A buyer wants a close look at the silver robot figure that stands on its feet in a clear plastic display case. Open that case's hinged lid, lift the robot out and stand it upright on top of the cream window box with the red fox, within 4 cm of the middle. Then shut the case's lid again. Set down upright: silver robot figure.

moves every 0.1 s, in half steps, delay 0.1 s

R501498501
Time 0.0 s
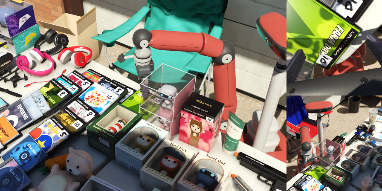C540 R499740552500600500485500599110e581707566

R501494501
R501480501e500482500
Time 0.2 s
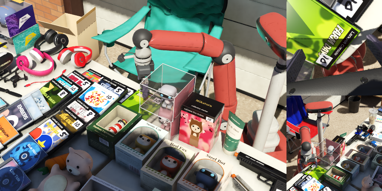C540 R499740552500600500485500599110e581707566

R501464501e500464500
R500450503e499456501
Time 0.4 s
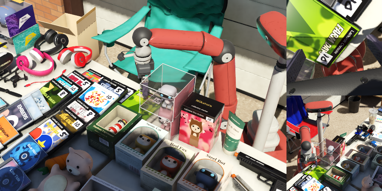C540 R499737552500600500485500599110e581705566

R500448503e497458500
R501452501e499458499
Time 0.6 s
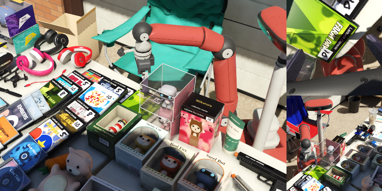C540 R499732552500600500485500599110e581701566

R503458500e501458499
R503470503e504458501
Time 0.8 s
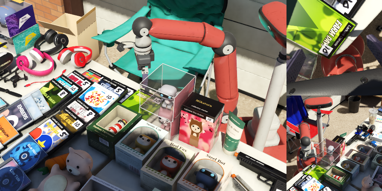C540 R499727552500600500485500599110e580696566

R500486503e504474501
hold
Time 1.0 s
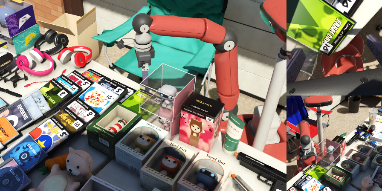C540 R499724552500600500485500599110e581691566

hold
hold
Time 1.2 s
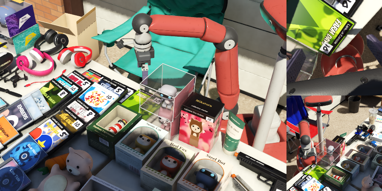C540 R499724552500600500485500599110e581690566

R503496503
R503496500499502501500
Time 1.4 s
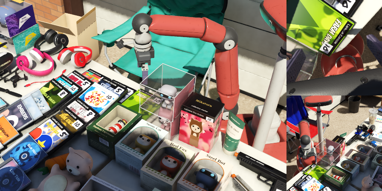C540 R499724552500600500485500599110e581690566

R503492489489508509500
R502486477478514515496
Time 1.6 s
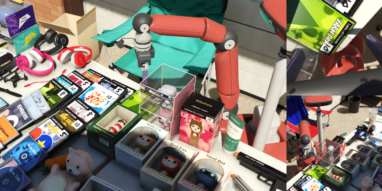C540 R499724552499600499486501599110e581690566

R503482473474518519500
R502482472474518519500
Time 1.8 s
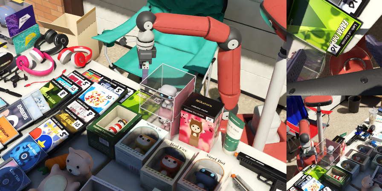C540 R499722549492599490492509599106e585690566

R501480470472518518500
R501480470472518518496
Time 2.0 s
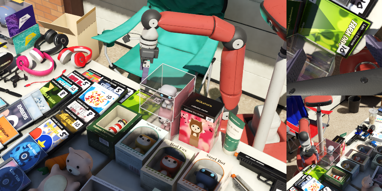C540 R499721545484597481498519598106e590689566

R501478473472516518500
R502478474471514516497
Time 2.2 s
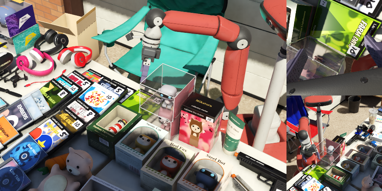C540 R499719542477593473503529596102e594689566

R501476473468510514500
R501474476466506512500
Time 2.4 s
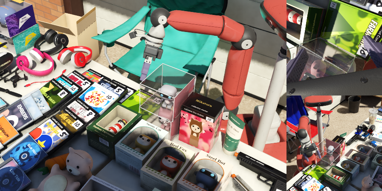C540 R499716539470588464505539592099e599689566

R499474480465502511500
R501472482465498508495
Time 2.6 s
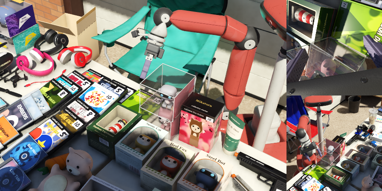C540 R499713536466582454505551586099e602690566

R500472483465492505500
R497472486465488502497
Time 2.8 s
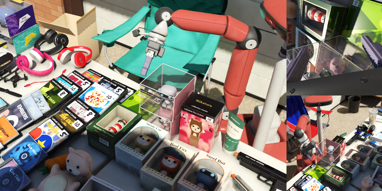C540 R499710534464574443502562578094e604690566

R494470486466486501500
R491466483466484501497
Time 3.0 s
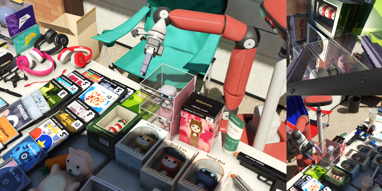C540 R498708532467565432498572570091e603690567

R485462478467484499500
R479460475466484498497
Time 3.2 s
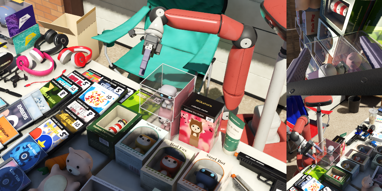C540 R497704530471556423494580560088e600689568

R472458468466484495500
R464454463467484494496
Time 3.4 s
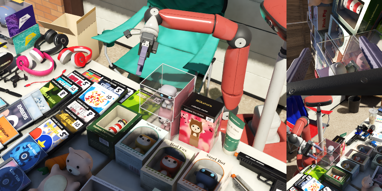C540 R495699527476546415492587549085e595689568

R461452457467482494500
R465454456467482494500
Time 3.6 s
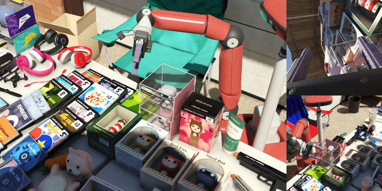C540 R490694522483537409491592538081e587690569

R483464459469480495500
R506478464472476495500
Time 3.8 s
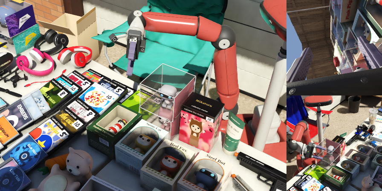C540 R487690517490526404491596527081e579691569

R525490471476476496500
R532500478480478498500
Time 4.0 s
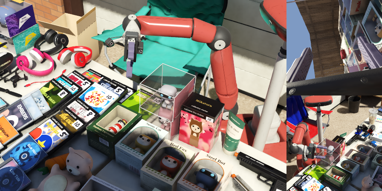C540 R488688513500516401491598516081e575691568

R522500488487486499500
hold
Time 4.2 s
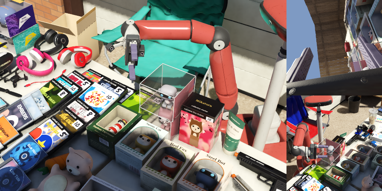C540 R491688511507510401491599509081e574692568

hold
R503500503
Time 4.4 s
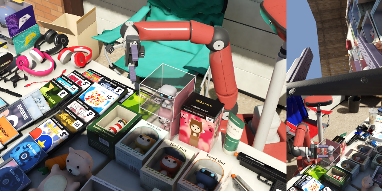C540 R491688511508509401491599508081e573692568

hold
hold
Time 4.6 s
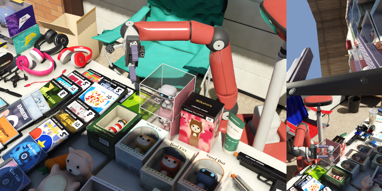C540 R491689511508509401491599508081e573692568

R510504495
R518510490
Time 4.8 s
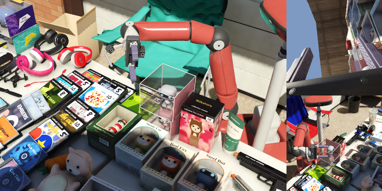C540 R491689511508509401491599508081e574692568

R522510488
R519510488
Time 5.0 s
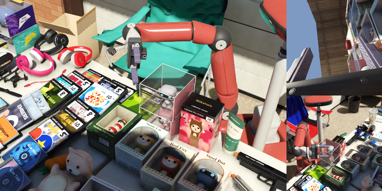C540 R494690509508509401491599508081e575691568

R514506491
R511500494
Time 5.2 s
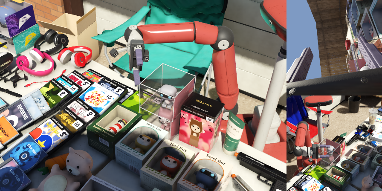C540 R495691508508509401491599508081e578691568

R507496498
R506492500
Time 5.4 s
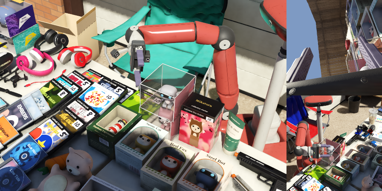C540 R496691507508509401491599508081e579691568

R504490501
R504490501
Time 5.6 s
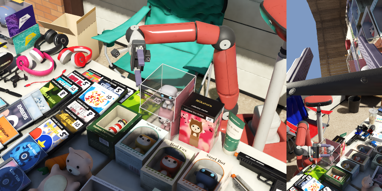C540 R496691507508509401491599508081e579691568

R504490501
R504490501
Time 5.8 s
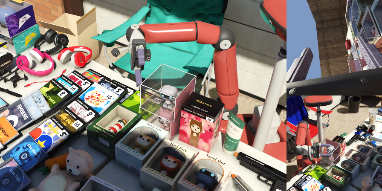C540 R497690507508509401491599508081e579691568

R504486501
R504480501497500500500
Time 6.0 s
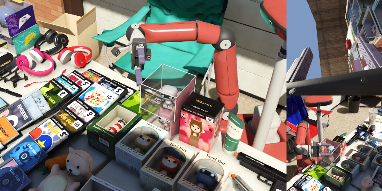C540 R497689507508509401491599508081e579691568

R503480506484500496500
R503484511473500494500
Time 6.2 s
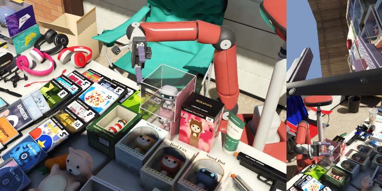C540 R497686507508507401491599506081e579691568

R509488514470500494500
R516492512474500495500
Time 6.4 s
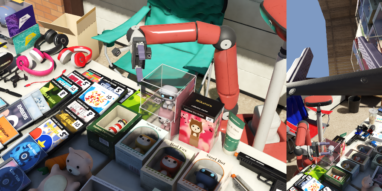C540 R497685508508496400494600495081e580691568

R520496508484500496500
R518498504
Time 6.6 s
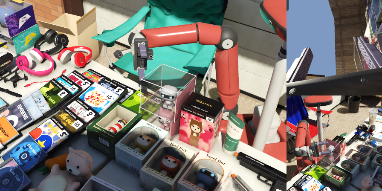C540 R499685509508487401496599487081e582690568

R513496501
hold
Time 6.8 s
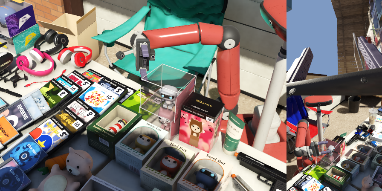C540 R501685509507486401496599485081e583690568

hold
hold
hold
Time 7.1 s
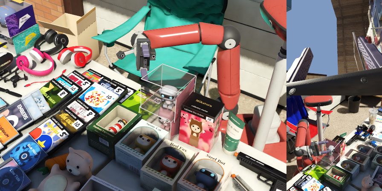C540 R501685509508486401496599486081e584690568

R503498503
R504498504
R503496506
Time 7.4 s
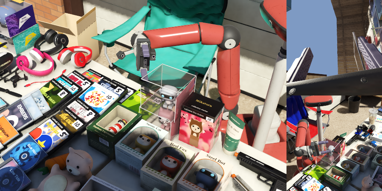C540 R501685509508486401496599486081e584690568

hold
hold
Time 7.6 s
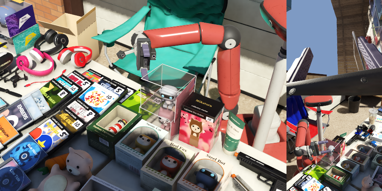C540 R501684509508486401496599486081e584690568

hold
R509492503500502517495
R514484505499506533491
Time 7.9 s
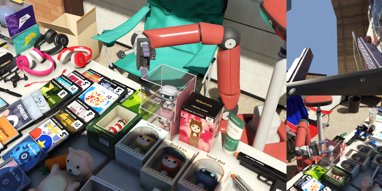C540 R501684509508486401496599486081e584690568

R517480505500506538500
R517480505501506540496
